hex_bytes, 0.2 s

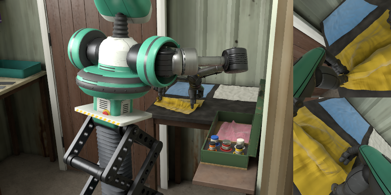R 223 679 1739, 0 100 1, 19 -1 98, 54, tips 15 12 125, 23 81 125, 7 82 125, -10 40 66, -21 39 59. L 60 664 1810, 0 100 0, -38 0 -93, 0, tips 13 -38 125, 23 -48 125, 6 -50 124, -10 -43 56, -22 -41 51. Base. Camera 1487, -1 34 94, 100 3 0

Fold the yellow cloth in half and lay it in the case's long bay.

83780F8028018017B86FB80080080080080080080080080080080080080080080080079C80E800800800FFF800800800800800800800800800800800800800800800800800800
